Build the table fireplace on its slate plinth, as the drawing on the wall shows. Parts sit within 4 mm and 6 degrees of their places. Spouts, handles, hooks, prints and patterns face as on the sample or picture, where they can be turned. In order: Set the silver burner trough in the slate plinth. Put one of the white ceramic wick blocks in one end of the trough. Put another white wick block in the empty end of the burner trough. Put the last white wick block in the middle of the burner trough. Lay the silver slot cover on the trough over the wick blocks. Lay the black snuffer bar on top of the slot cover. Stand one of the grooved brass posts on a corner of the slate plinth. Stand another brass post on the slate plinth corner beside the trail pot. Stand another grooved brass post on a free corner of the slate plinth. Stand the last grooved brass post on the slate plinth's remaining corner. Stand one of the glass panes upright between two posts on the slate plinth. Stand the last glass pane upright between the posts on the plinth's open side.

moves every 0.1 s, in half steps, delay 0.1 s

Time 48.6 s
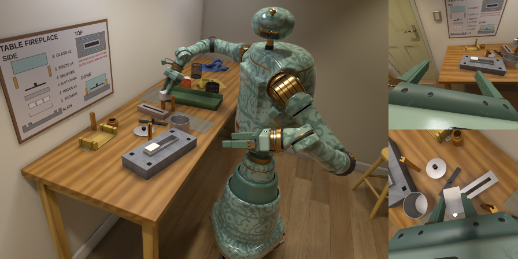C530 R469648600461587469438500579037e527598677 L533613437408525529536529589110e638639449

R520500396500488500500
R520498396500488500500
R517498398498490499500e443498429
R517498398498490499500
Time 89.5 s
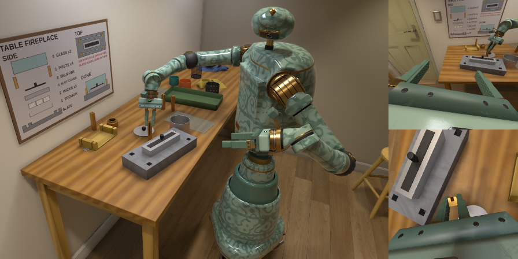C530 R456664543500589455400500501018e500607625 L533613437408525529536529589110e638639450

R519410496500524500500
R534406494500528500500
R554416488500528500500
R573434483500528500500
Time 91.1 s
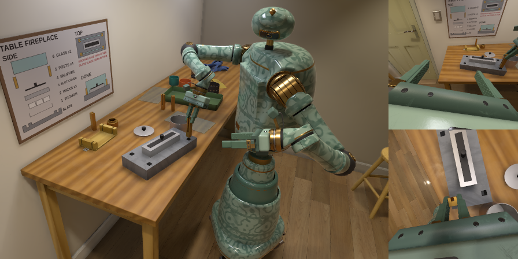C530 R503653532473589464420500560018e499595621 L533613437408525529536529589110e638639450

hold
hold
R500502500498500499500
R499508497496500499500
R500506500
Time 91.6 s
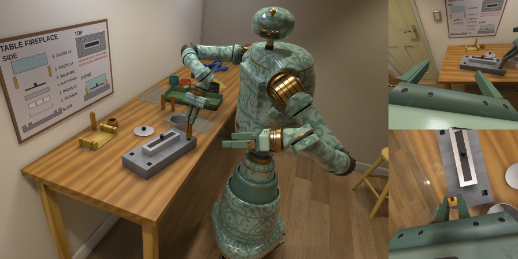C530 R503653532473589463420501560018e499597622 L533613437408525529536529589110e638639450

R499504502
R502502501
R502502501
R502504501
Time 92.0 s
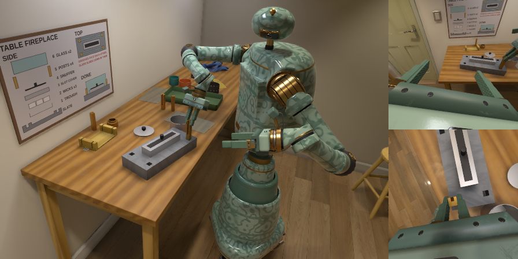C530 R502655532473589463420501560018e499597622 L533613437408525529536529589110e638639450

R500508500
R500512500
R500518500
R500522500
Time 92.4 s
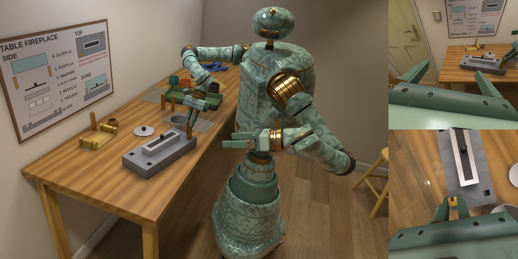C530 R502657532473589463420501560018e499599622 L533613437408525529536529589110e638639450

R500522500
R500516500
R501508498
hold
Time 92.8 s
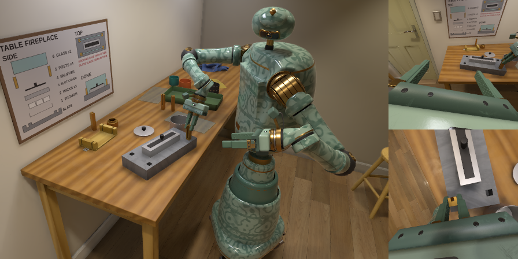C530 R502662532473589463420501560018e499602622 L533613437408525529536529589110e638639450

R500498500
hold
hold
R500500500500500500518
hold
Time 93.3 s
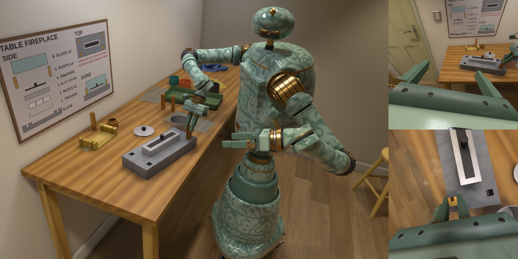C530 R502662532474589463420501560018e499602622 L533613437408525529536529589110e638639450

hold
hold
R502492501
R502478501
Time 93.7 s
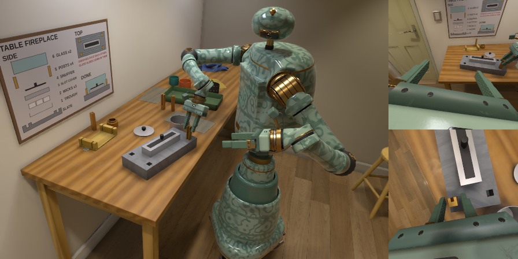C530 R502662532474589463420501560036e499602622 L533613437408525529536529589110e638639450

R497462507
R493448519
R485448539
R474464569499500502500
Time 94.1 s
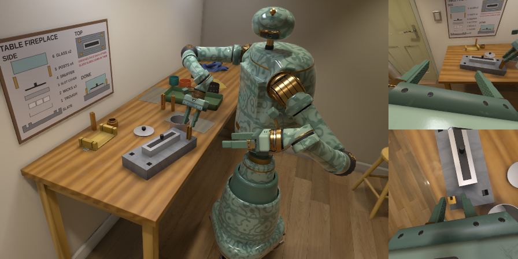C530 R502655534474589463420501560036e499597624 L533613436408525529536529589110e638639450

R464480589
R462488595497498501500
R462492595
R464496595
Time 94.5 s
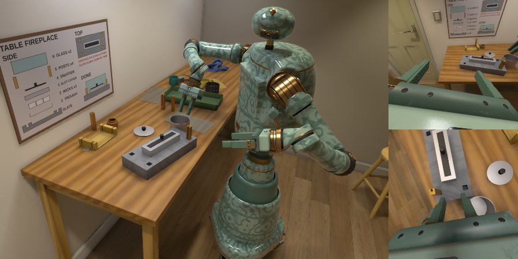C530 R495649552473588462420501559036e504594645 L533613437408525529536529589110e638639450

R464498595500498500500
R462498595499498502500
R462498595
R462500595
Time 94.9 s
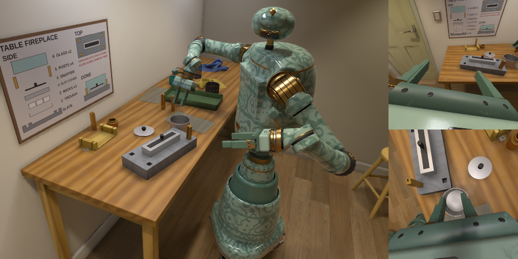C530 R485648576473588460419501558036e519595670 L533613437408525529536529589110e638639450

R462500595
R462500595499498502500
R462500595
R462502595e547492533
